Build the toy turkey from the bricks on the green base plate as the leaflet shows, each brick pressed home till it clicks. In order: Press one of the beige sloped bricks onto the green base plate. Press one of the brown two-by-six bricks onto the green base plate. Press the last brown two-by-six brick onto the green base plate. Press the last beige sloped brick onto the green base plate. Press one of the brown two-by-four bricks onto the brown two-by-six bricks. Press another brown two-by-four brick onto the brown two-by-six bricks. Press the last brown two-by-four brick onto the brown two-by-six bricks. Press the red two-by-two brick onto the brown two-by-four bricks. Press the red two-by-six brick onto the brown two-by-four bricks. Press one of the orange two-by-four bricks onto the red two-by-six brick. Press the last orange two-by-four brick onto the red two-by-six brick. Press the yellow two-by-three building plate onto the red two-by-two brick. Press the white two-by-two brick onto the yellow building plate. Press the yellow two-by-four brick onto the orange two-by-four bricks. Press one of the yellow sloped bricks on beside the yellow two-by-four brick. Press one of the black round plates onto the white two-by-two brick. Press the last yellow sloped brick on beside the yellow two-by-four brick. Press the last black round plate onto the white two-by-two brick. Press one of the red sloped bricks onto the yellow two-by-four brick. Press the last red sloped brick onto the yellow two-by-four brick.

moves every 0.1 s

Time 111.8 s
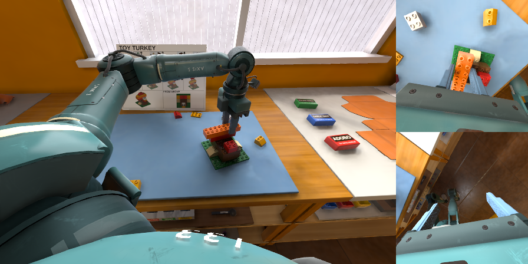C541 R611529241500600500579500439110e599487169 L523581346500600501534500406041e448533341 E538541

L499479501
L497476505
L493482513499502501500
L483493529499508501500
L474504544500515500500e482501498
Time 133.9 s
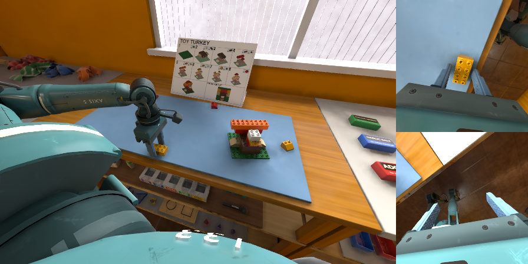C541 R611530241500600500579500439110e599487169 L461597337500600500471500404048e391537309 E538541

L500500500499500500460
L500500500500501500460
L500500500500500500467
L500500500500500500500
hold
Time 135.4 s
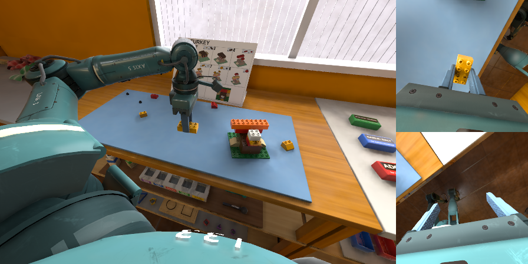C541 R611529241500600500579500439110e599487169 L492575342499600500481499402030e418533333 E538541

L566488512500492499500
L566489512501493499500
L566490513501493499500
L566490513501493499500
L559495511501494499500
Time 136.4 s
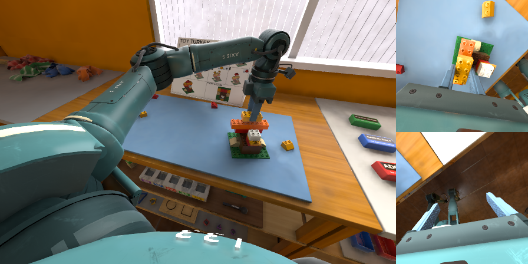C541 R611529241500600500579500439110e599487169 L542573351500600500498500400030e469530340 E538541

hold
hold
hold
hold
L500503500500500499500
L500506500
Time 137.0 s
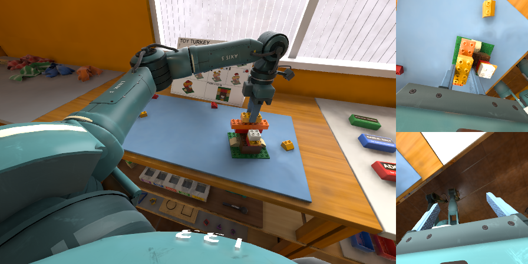C541 R611529241500600500579500439110e599487169 L542574352500600500498500400030e468530340 E538541

L500506500
L500504499
L499501498
L498503498
L499509499
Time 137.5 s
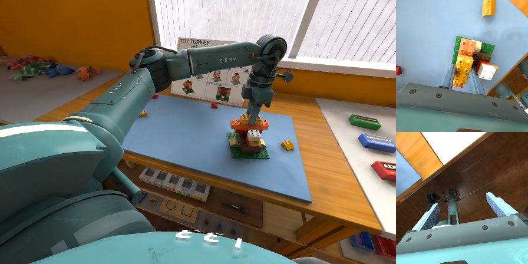C541 R611529241500600500579500439110e599487169 L542575351501600500498500400030e468531341 E538541

L499516500
L499517500
L499513500
L499507500
L499502500
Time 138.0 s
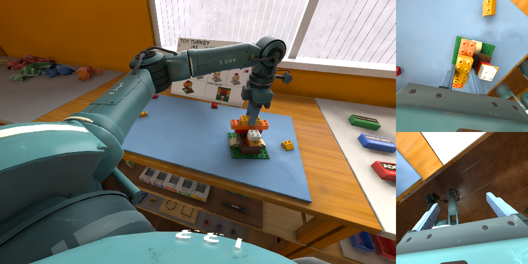C541 R611529242500600500579500439110e599488169 L542576351501600500498500400030e468532341 E538541

L499500500
hold
hold
hold
L500500500500500501518
L500498500
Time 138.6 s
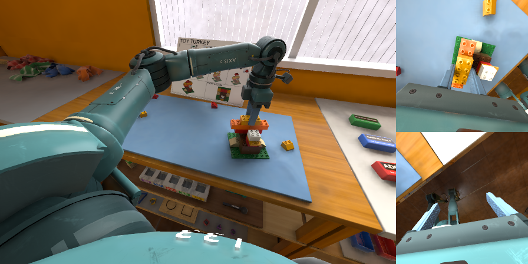C541 R611529241500600500579500439110e599487169 L542576351500600500498500400037e467531341 E538541

L500489500
L501479500
L504478499
L509482497500502500500
L518492495500509500500
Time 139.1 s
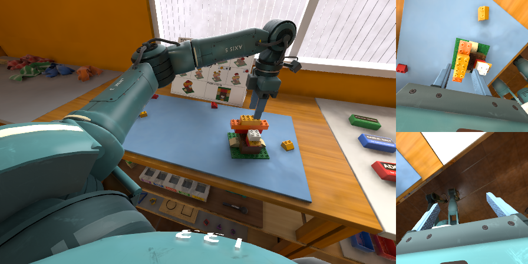C541 R611529241500600500579500439110e599487169 L544567350500600500495500400048e470527340 E538541

L525501493500517500500
L531507492500526500500
L533510492500532500500
L533512491500535500500
L532513491500536500500
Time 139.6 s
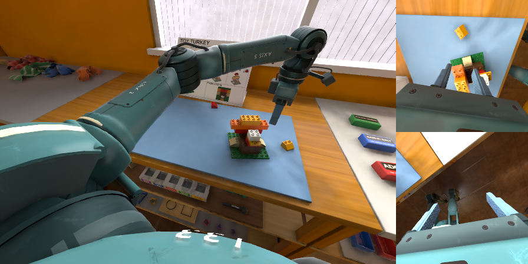C541 R611529241500600500579500439110e598487169 L561571346500600500444499417048e486528335 E538541

L532513491500536500500
L531514491500535500500
L528516492500532499500
L524519493500528499500
L519523495501520499500
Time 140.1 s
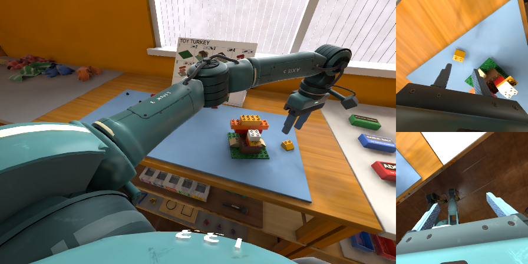C541 R611529241500600500579500439110e599487169 L575579342500600499409499457048e502532325 E538541

L514527496501512500500
L507523498500506500500
L502516500
L500508501
hold
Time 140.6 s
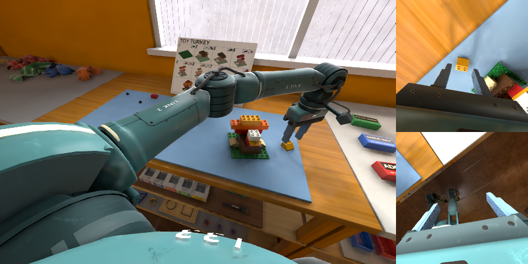C541 R611529241500600500579500439110e599487169 L579589341500600500405500468048e506537323 E538541

hold
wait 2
L500508500
L499516500500499500500
L499518500
L500512500
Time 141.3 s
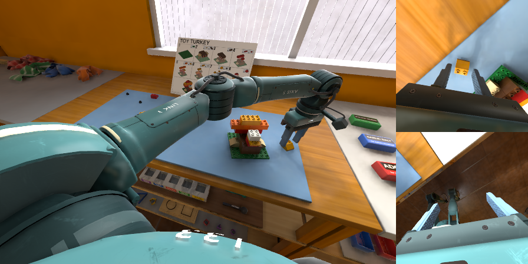C541 R611529241500600500579500439110e599487169 L578594341500600500405500468048e505539323 E538541

L500508500
L500505500
L500503500
hold
hold
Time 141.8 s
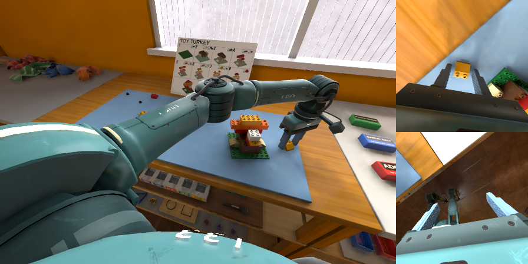C541 R611529241500600500579500439110e599487169 L578597341500600500405500467048e505541323 E538541

hold
L500500500500500500460
L500500500500500500460
L500500500500500500460
L500500500500500500462
hold
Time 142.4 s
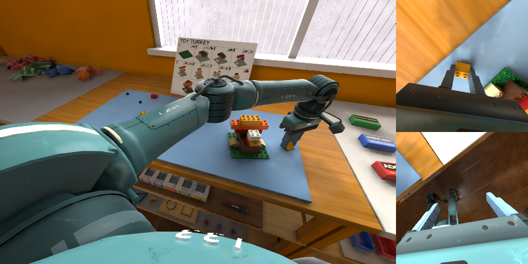C541 R611529241500600500579500439110e599487169 L578597341500600500405500467030e505541323 E538541

hold
L500494500
L500483500
L500472500
L498465501
L496465502500497500500
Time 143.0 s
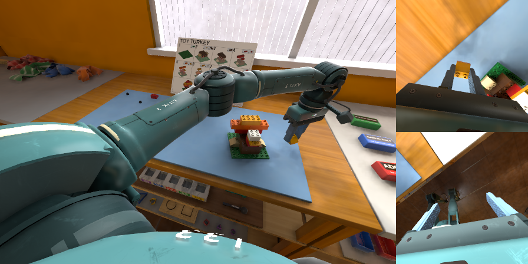C541 R611529241500600500579500439110e599487169 L578586341500600500405500468030e505535323 E538541

L493471503500491500500
L489478505500482500500
L486482506500473500500
L483484507500467500500
L481486508500465500500
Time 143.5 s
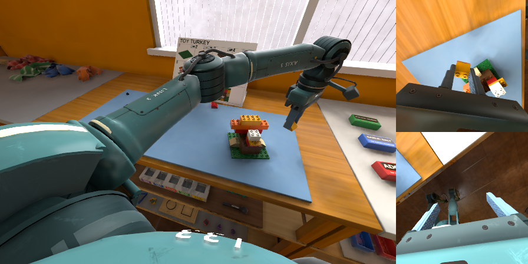C541 R611529241500600500579500439110e599487169 L572574344500600500424500435030e499529328 E538541

L479488509500464500500
L478490509499464500500
L479492508499466500500
L480494508500468501500
L481498508500473501500
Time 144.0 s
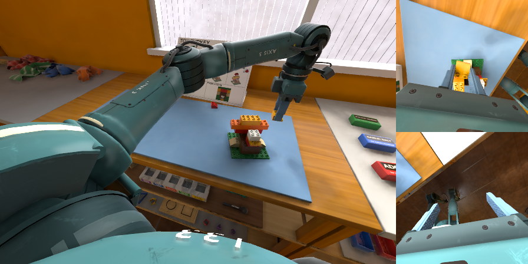C541 R611529241500600500579500439110e599487169 L561569348500600500479500402030e488527334 E538541

L482503507500481500500
L487508505500489500500
L494511503
L498510501
hold
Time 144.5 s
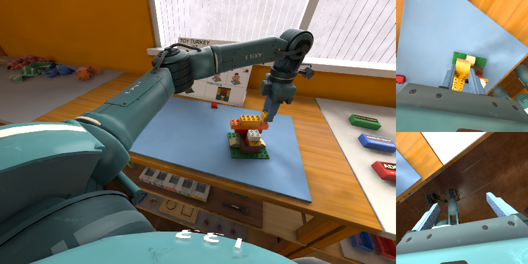C541 R611529241500600500579500439110e598487169 L555572350500600500498500400030e482529336 E538541

hold
hold
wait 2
L498503500
L496506500e495499502
L496506500
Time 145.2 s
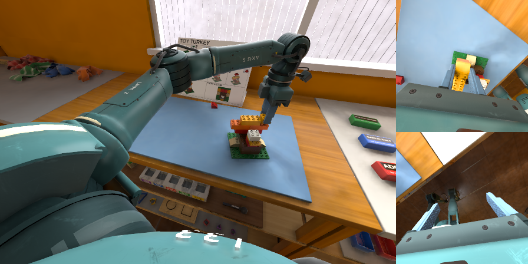C541 R611529241500600500579500439110e599488169 L554574351500600500497500400030e481530337 E538541

L498503501
L499502501
L498502502
L499506501
L500512500
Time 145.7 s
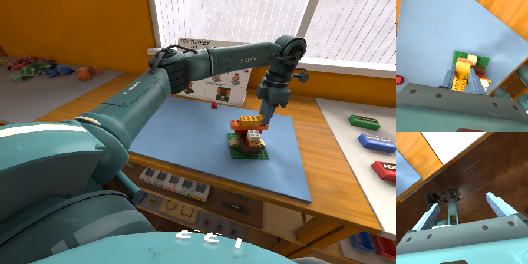C541 R611529242500600500579500439110e599488169 L554575351501600500497500400030e480530338 E538541

L500513500
L500512500
L500508500
L500504500
L500503500
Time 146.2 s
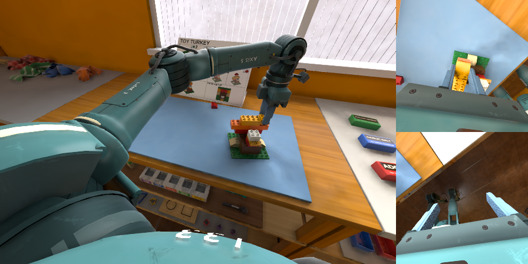C541 R611530241500600500579500439110e599488169 L554575351500600500497500400030e480530337 E538541

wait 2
L500501500
L500499500
L501499499
L501499499500501500500
L501501499
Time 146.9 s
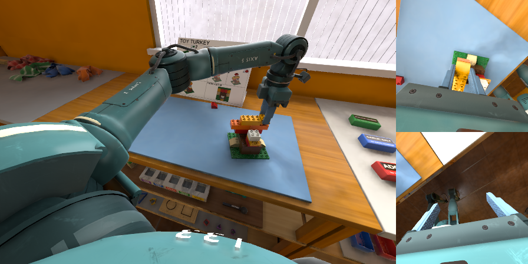C541 R611529241500600500579500439110e599487169 L554575351500600500497500400030e480530337 E538541

hold
L501502499
hold
L501501500
L500501502
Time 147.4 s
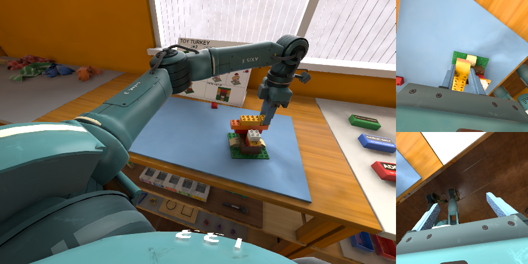C541 R611529241500600500579500439110e599487169 L554575351500600500496500400030e480530337 E538541

L499501501
L498502500
L499508500
L500513500
L500514500
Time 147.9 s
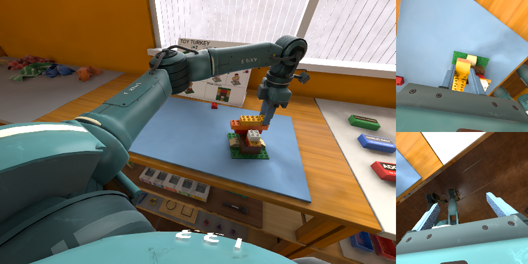C541 R611530242500600500579500439110e599488169 L554575351500600500497500400030e480530338 E538541

hold
L500509500
L500505500
hold
L500504500
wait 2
L500501500
L500498500
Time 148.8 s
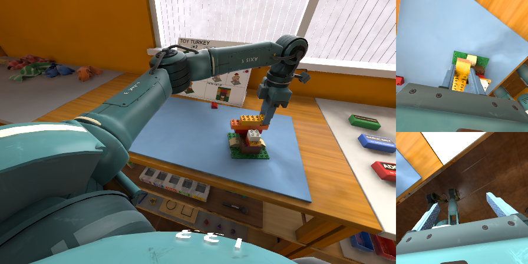C541 R611529241500600500579500439110e599487169 L554575351500600500497500400030e480530337 E538541

L501497500
hold
L501499499
hold
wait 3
L499501501
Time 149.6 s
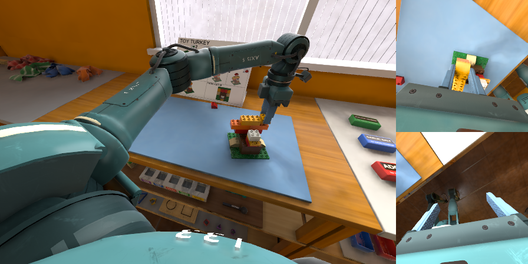C541 R611529241500600500579500439110e599487169 L554574350500600500497500400030e481529337 E538541

L498502501500499500500
L499503501
L500503500
L499502499
L498502498
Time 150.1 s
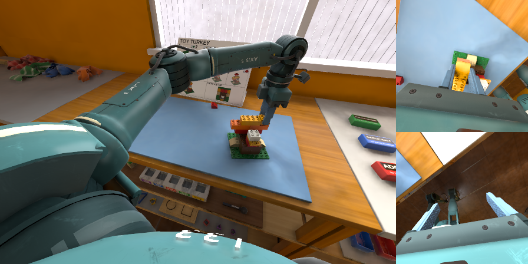C541 R611529241500600500579500439110e599487169 L554575351500600500497500400030e480530337 E538541

L498507499
L499512500
L499512500500500501500
hold
L499505500
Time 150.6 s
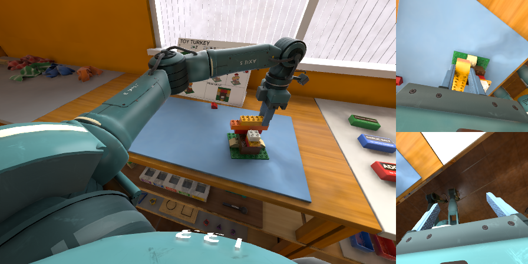C541 R611530242500600500579500439110e599488169 L553576351501600501497501400030e479531338 E538541

L499501500
L499500500
hold
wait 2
L500500500500500500513
L500499500
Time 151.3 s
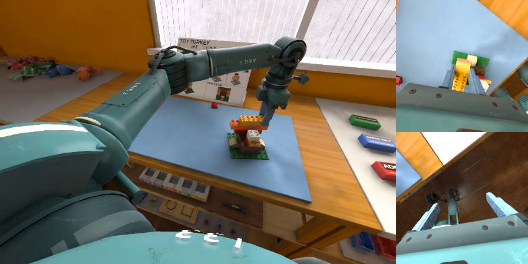C541 R611529241500600500579500439110e599487169 L553576350500600500497500400030e479530338 E538541

L500495500
L500488500
L501480500
L501476500
L500479500
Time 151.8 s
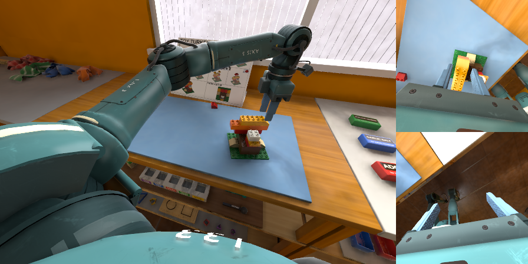C541 R611529241500600500579500439110e599487169 L553570350500600500497500400043e480527337 E538541

L500486500
hold
L500498500
hold
hold
B500501499
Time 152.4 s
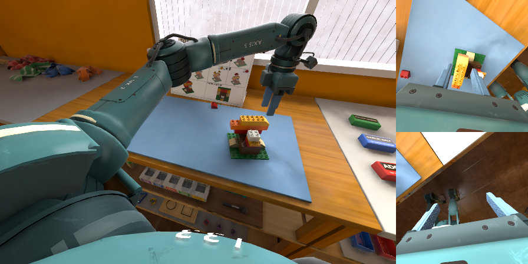C541 R611529241500600500579500439110e599487169 L553565350500600500497500400043e481525336 E538541

B499505497
B499510494
B498515492
B497519489
B497524486
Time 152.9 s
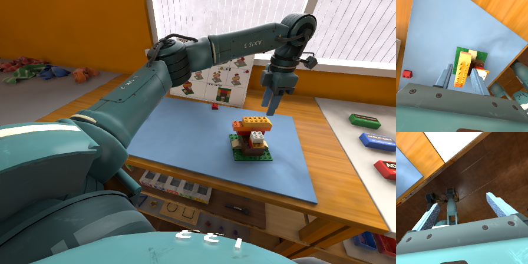C541 R611530241500600500579500439110e600488169 L553565350500600500497500400043e481525336 E538541

B496528484
B496531482
B496533481
B495535479
B495537478
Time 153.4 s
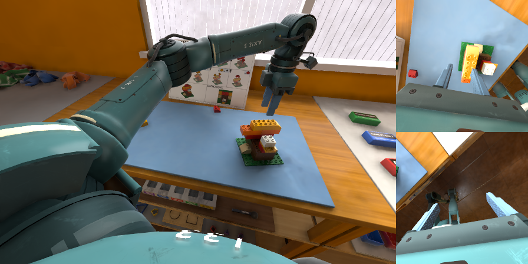C541 R611530241500600500579500439110e601487169 L553565350500600500497500400043e481525335 E538541

B495537478
B495537478
B495537479
B496536479
B496533481
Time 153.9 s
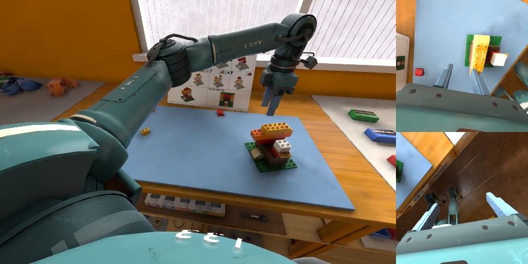C541 R611529241500600500579500439110e601488168 L553565350500600500497500400043e481525335 E538541

B496530482
B496527484
B497523486
B497518489
B498514492
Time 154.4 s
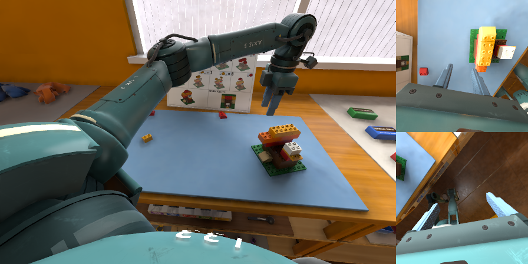C541 R611529241500600500579500439110e599487169 L553565350500600500497500400043e481525336 E538541

B499509495
B500504498
hold
hold
hold
hold
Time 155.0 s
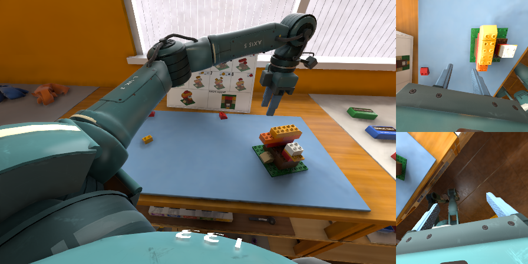C541 R611530241500600500579500439110e599487169 L553565350500600500497500400043e480525336 E538541

L491500502500500500482
L480500504
L462504508500499500500
L448508511
L439510513500498500500
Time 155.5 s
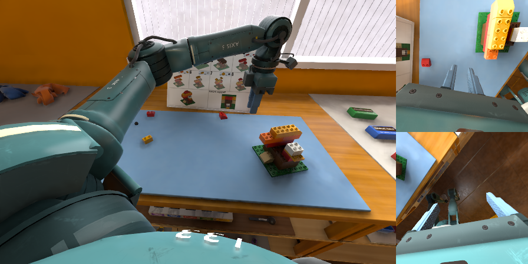C541 R611530241500600500579500439110e599488169 L538566354500600501498501400025e465527340 E538541

L436511513499497500500
L435511513
L435511514499498501500
L436511514500497501500
L436511513500497500500
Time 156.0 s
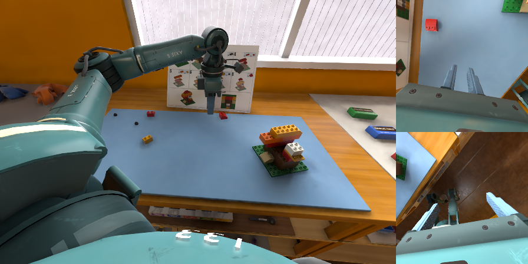C541 R611530241500600500579500439110e599488169 L507572360500600500502500400025e433532339 E538541

L436511513500497500500
L436511513500497501500
L437511513500498501500
L436511514500498501500
L436511514500497500500
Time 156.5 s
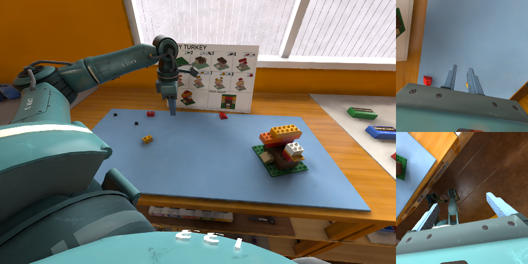C541 R611530241500600500579500439110e599488169 L473578367500600501507501400025e408536326 E538541

L436511513499497500500
L437511513499497501500
L439511513500498501500
L445512512
L455512509500499500500
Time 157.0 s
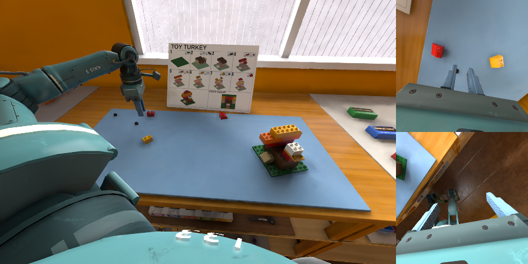C541 R611529241500600500579500439110e599488169 L437584375500600500512500401025e394537313 E538541

L472512506
L487511503
L496507501
hold
hold
L500500500
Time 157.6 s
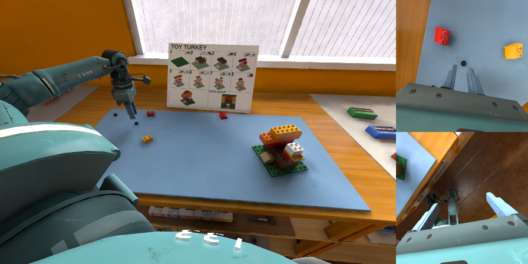C541 R611530241500600500579500439110e599487169 L429589376500600500512500401025e392537311 E538541

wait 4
L501500499
hold
hold
hold
L501506498
L502513496
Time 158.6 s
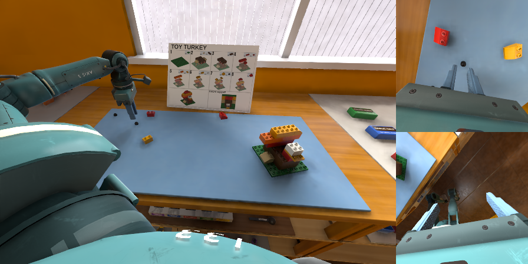C541 R611530241500600500579500439110e599487169 L429590376500600500512500401025e392537310 E538541

L501517497
L500516499
L500511500
L500506500
L500503500
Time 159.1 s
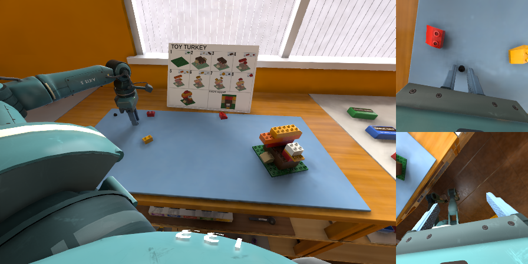C541 R611529241500600500579500439110e599487169 L430597375500600500512500401025e392537310 E538541

hold
hold
hold
L500500500501500500475
hold
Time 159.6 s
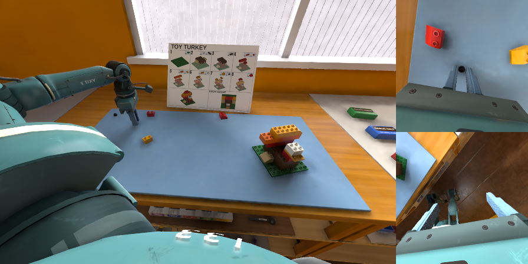C541 R611530241500600500579500439110e599487169 L430597375500600501512501401015e392537310 E538541

hold
hold
hold
hold
L500494500
L500483500
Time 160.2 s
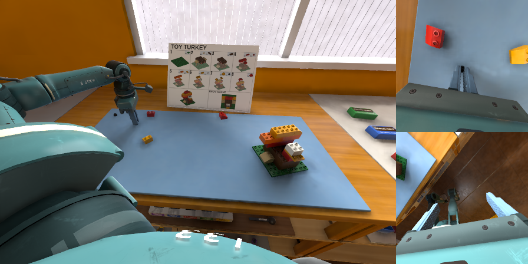C541 R611529241500600500579500439110e599487169 L430596375500600501512501401008e391537310 E538541

L506478498
L516480494
L531484487
L547487480
L558489476499499500500
